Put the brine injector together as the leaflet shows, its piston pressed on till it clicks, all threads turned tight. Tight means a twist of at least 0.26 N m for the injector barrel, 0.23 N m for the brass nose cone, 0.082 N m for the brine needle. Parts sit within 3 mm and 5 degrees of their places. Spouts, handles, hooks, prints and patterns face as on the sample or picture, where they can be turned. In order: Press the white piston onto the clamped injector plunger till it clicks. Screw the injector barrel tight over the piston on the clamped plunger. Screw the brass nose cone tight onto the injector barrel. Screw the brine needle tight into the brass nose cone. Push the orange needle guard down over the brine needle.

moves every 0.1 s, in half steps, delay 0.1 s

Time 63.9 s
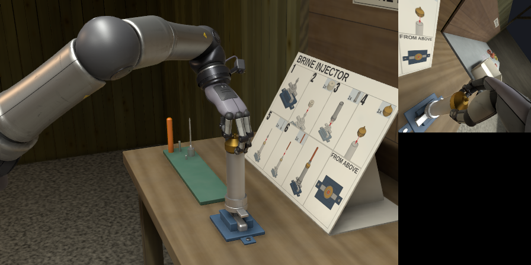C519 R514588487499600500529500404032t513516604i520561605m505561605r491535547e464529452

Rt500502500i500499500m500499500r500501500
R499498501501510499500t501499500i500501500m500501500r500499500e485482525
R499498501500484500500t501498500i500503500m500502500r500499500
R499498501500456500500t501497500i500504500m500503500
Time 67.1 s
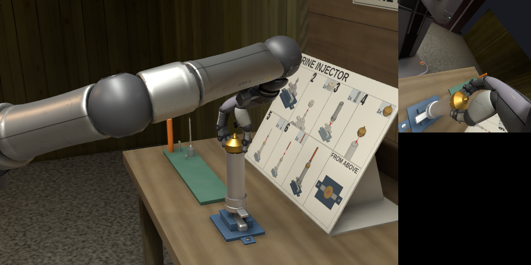C519 R514588488500600499446501584032t513517604i520562605m505561605r492534552e469551427

R499498499500628500500t501515497r500500498
R499498499501640499500
R497498500501642499500i499490498m500491498r499500498
R497498503503644497500
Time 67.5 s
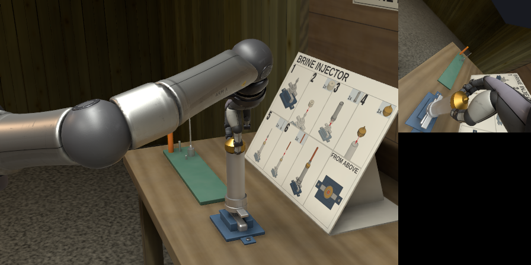C519 R514588487499600498513502599032t512517604i520562605m505562605r492534550e462559412

R499498501503644497500t502514497r500500498
R499498501503644497500e500502500
R499498501501644499500
R499498501501644499500r500501499
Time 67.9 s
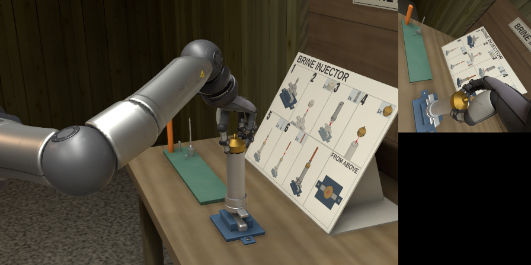C519 R514589487499600500584501554032t512517604i520562605m505562605r492534548e460561411

R499498501500644497500
R499498501499644499500
R500498503499644499500
R500498503499642499500t502516497r500501499
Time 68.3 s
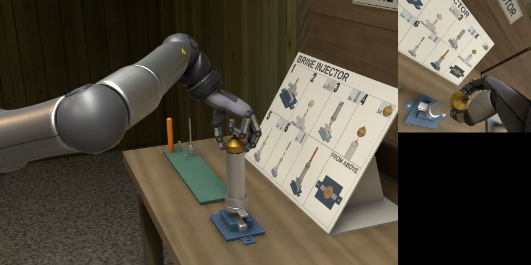C519 R514589487499600500595501470032t513516604i520562605m505561605r492535548e465544425

R499500501499642499500e509416629
R499500501499642499500e492412640
R499498501499626499500e481424634
R499498501500604497500t502515497i499493499m500494498e480448613
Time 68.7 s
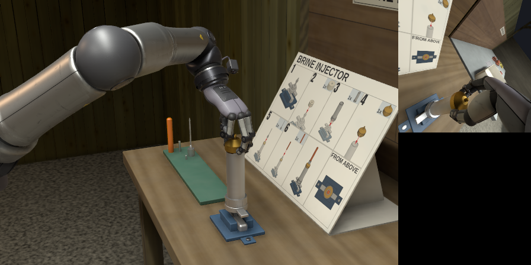C519 R513589487499600500531500405032t513516605i520561605m505561605r492536547e465530449

R499498501500566497500t501507499i499497499m500497499e484470576
R499498501500530497500t500499500i500501500m500501500
R499498501500498500500t500498500i500502500m500501500e485484517
R499498501500476500500t501497500i500503500m500502500e483482500
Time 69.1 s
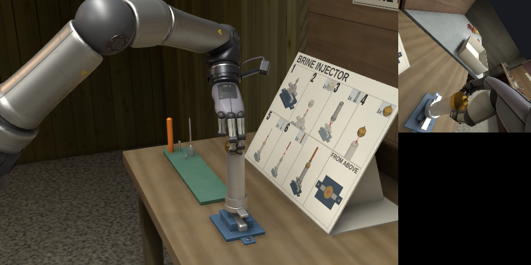C519 R514589488500600500503500400035t512515605i520562605m505562605r492536547e462526458

R499498501500440500500t501496500i500504500m500504500
R499498501500402500500t500495500i500505500m500507500r500499503e478484427
R499498499500372500500t500497500m500505500r500498505
R497498500501360499500r500498506e476510373
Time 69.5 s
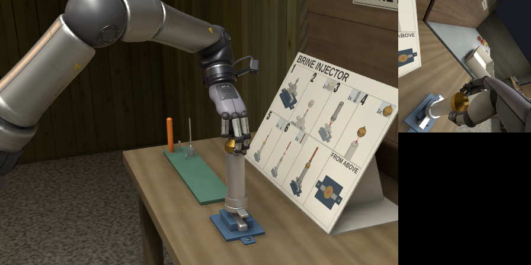C519 R514589487499600500542500409044t513510605i520567605m505567605r492536548e459523449

R496498501501358499500r500499505
R496498504500358500500r500499504e480556359
R496498504500364500500e495598361
R497498503499376499500e513644372
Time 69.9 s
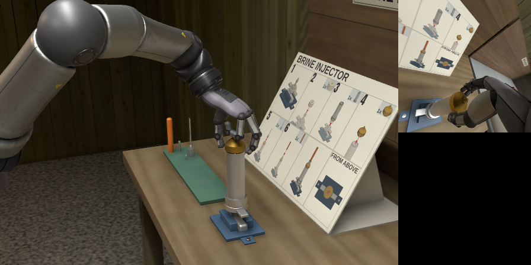C519 R514589487499600500599501484046t513510605i520568605m505569605r492533555e456531425

R498498504500382497500e521668397
R500500503501378499500e519668430
R500500500500368500500e511638456
R500500494499362499500
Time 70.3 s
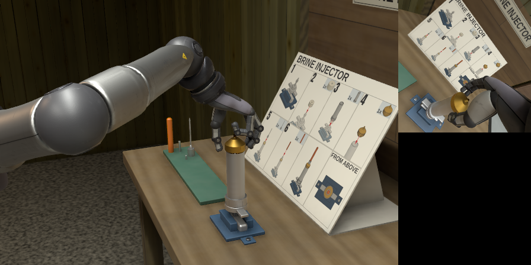C519 R513588488499600500588501547046t513510605i520568605m505569605r492533555e459559410

R500500494500358497500e511524506
R501498499501356499500
R500498503501356499500
R501496504501356499500
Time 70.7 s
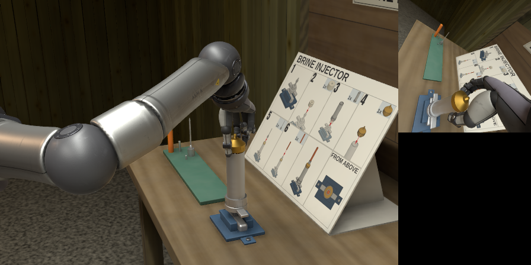C519 R514589487499600498511502599046t513510605i520568605m505569605r492533555e462558414

R498496504504360499500t500505500i500495500m500495500
R497496506504380499500
R497498506503408500500t500505500i500495500m500495500
R497498503501446499500t500504500i500501500m500495500
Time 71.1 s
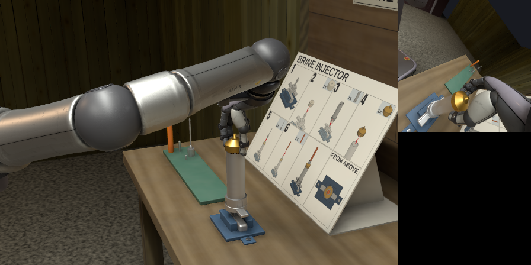C519 R514589487500600499446500584039t513513605i520565605m505565605r492533555e470551429

R497498500500476500500t500504500m500495500
R497498500t500504500i500502500m500498500
Ri500497500
Rt500508498i499494499m500496498r500501498
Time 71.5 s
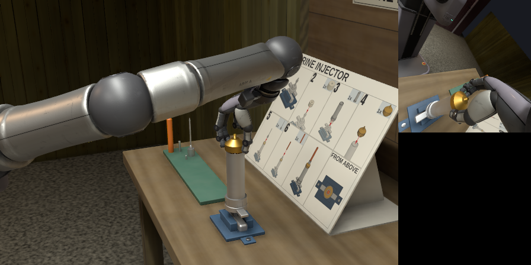C519 R514589488500600500433500574036t513516605i520565605m505563606r492533555e471550432

R497498500500504500500t501513497i499492499m500493497r500500497
R497498500500520500500t500510498i499495499m500494498
R497498500500542500500t500510498i500495499m500494498r500500498
R497498500499580499500i500495500m500494499r500500498e468522428
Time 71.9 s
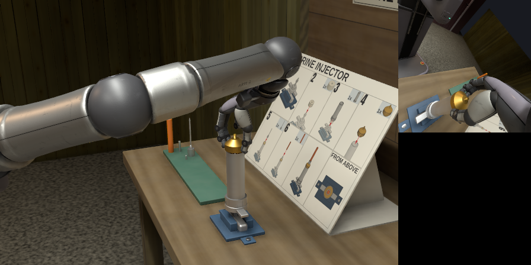C519 R514589488500600500441500581033t512517604i520563605m505562605r492534552e470551429

R499498499499614499500r500500498
R499498499501634499500t502511498r500500498
R497498500501642499500t502512498i499493499m500492498r500500498
R497498503501642499500t502513497i499492498m500490497r500500498
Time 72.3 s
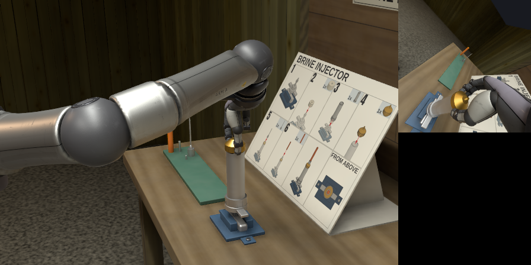C519 R514589487500600498511502599033t512518604i521563605m505563605r492534550e462558414

R498498504501642499500t502514497i498491498r500501498e480546467
R499498501501642499500
R499498501501644499500i499493499
R499498501500644497500
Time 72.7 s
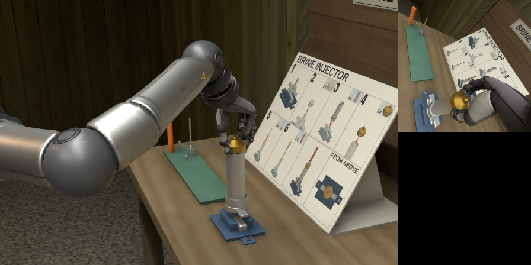C519 R513589487498600499588502547032t512517604i520562605m505562605r492535548e460562410

R499498501500644497500r500501499
R500498500500644497500
R500498503499644499500
R501498501499644499500
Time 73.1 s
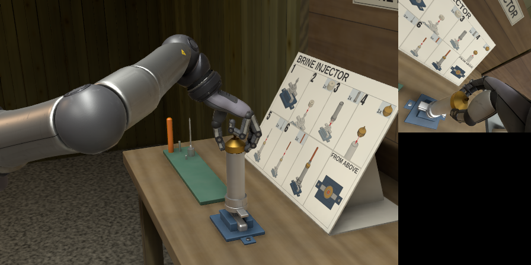C519 R514589487499600500593501462032t513517604i520562605m505562605r492536547e464546422

R500500503499644499500e522422622
R499500501499642499500e505420633
R499500501499638499500e491422638
R499498501499618499500e481436625
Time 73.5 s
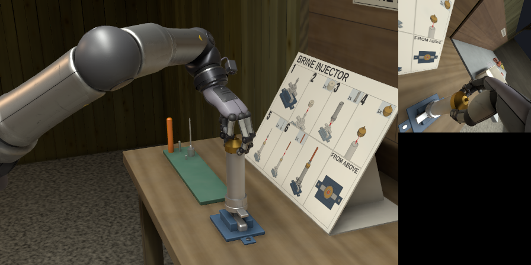C519 R513589488499600500542501409032t513516604i520562605m505561605r492536547e466532445

R499498501500590497500t501511498i499496499m500495499e482458600
R500498500500550497500t500503500i500499500m500498500
R500498500501516499500t500499500i500501500m500501500e488484531
R499498501500488500500t501498500i500502500m500502500
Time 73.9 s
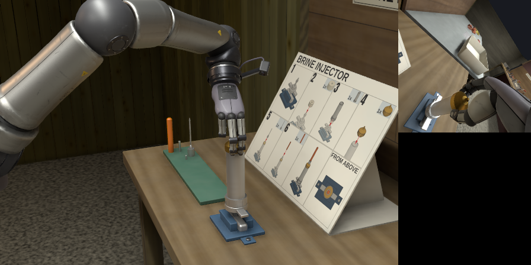C519 R514589488500600500503500400034t512515605i520562605m505562605r492536547e463526458

R499498501500464500500t501497500i500504500m500503500
R499498501500424500500t501496500i500505500m500505500
R497498500500390500500t500496500m500505500r500499504e474484417
R496496498500366500500i500503500
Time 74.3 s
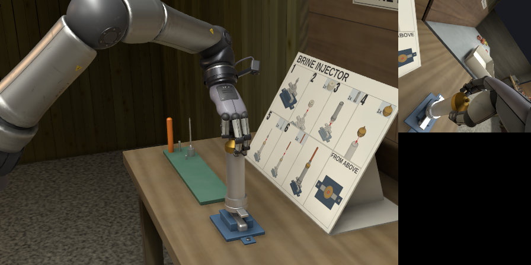C519 R514589487500600500541500409043t512511604i520567605m505567605r492535548e459523452

R496496501500358500500r500500505e475516369
R497498503501358499500r500499505
R496498504501360499500r500499504e485570360
R496498504500370497500r500499503e501614364
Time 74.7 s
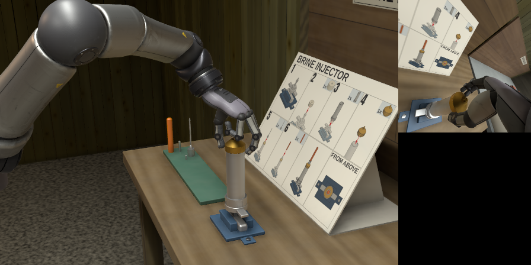C519 R514589487499600501596501472046t512510604i520568605m505569605r492534554e455528428

R497498503499382499500e516650383
R500500503499386499500e522670410
R501500501500378500500e517660440
R501502499500366500500e512620469
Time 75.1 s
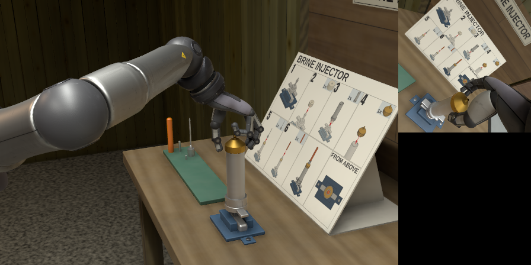C519 R513589488499600500590501544046t512510604i520568605m505569605r492534555e459555411

R500500494500360500500
R499500496500358497500e514512512
R500498500501356499500
R500498503501356499500
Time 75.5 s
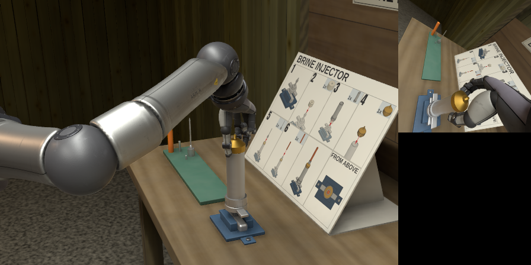C519 R514589487499600498526502597046t512510604i520568605m505569605r492534555e461561412

R500496506503356500500
R497496506504366499500t500505500i500495500m500495500
R497496506504388499500
R498496504503420500500t500505500i500495500m500495500
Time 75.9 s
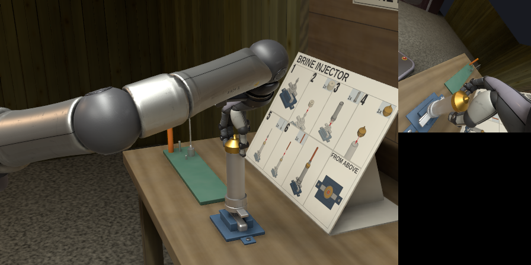C519 R514589487500600499448501586040t512513604i520565605m505565605r492534555e469552426

R497498503501456499500t500504500i500495500m500495500
Rt500504500i500495500m500495500
Rt500499500i499500500m500497500
Rt500505499i499498500m500498499
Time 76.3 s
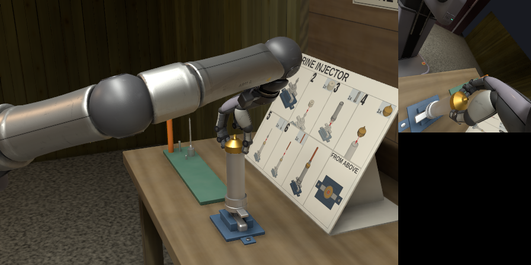C519 R514589488500600500433500574035t512514605i520563605m505562606r492534555e471551431

Rt501512498i499496499m500496498r500500498
R499498499500508500500t501519496i499491498m500493497
R499498499500524500500t502521495i499490498m500490497r500500497
R499498499500552500500t502522494i499488498m500488497
R499498499500588500500t502522494r500500498
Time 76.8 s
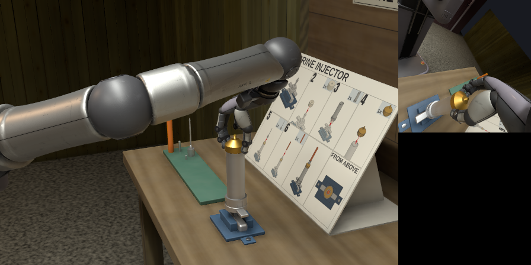C519 R514589488500600500439500579032t512517604i520562605m505562605r492534553e470551428

R497498500500618500500t503524493i499486497m500487496r500500498
R497498500500634500500t503526492i498485496m499485495r500500498e451552411
R499500501500638500500t504529490i498483495m499483494r500500498
R499500501501638499500r500500498
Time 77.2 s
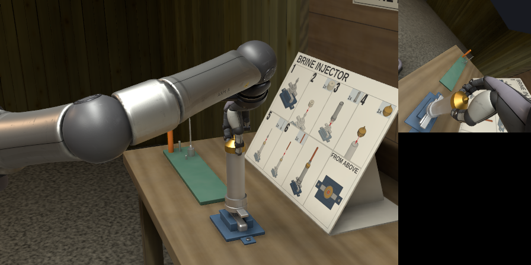C519 R514589487499600498504502600031t512518604i521562605m505562605r492534551e462559413

R499498501501638499500i498484496r500500498
R499498501501638499500r500501498e493516490
R499498501501638499500
R499498501500640497500
